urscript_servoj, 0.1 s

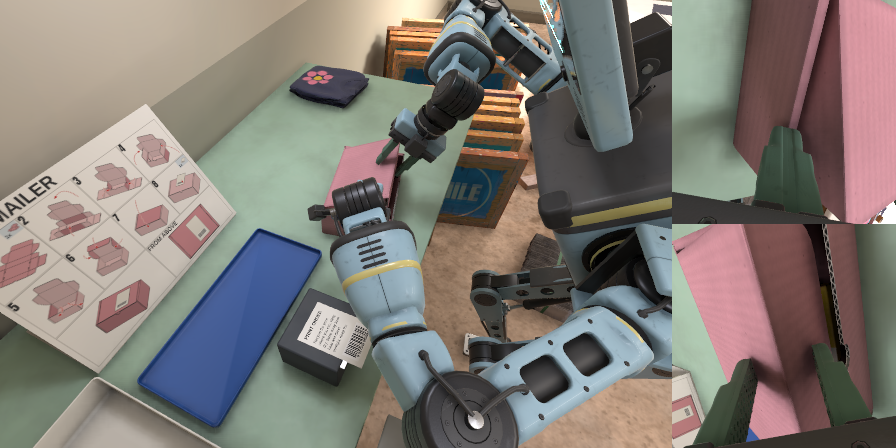R joints 153 24 -98 121 -98 82 7, 482 -47 122, 51 2 -86, -86 -2 -51, 42. L joints 128 48 -85 111 111 -63 61, 501 94 85, 2 -60 -80, 0 -80 60, 0. Torso joints 265. Base. Camera 423 593 641, 19 -63 -75, -96 -27 -2
servoj([2.6704, 0.4117, -1.7156, 2.1162, -1.7029, 1.4323, 0.1210]) # right
rq_move(157) # right
servoj([2.2410, 0.8312, -1.4766, 1.9295, 1.9337, -1.0985, 1.0600]) # left
rq_move(255) # left
set_torso([0.265])
set_base([0.000, 0.000, 0.0000])

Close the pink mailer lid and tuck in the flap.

servoj([2.6505, 0.4061, -1.7410, 2.1526, -1.7687, 1.4240, 0.1725]) # right
rq_move(159) # right
servoj([2.2346, 0.8206, -1.4922, 1.9246, 1.9227, -1.1050, 1.0661]) # left
set_base([0.000, 0.000, -0.0001])
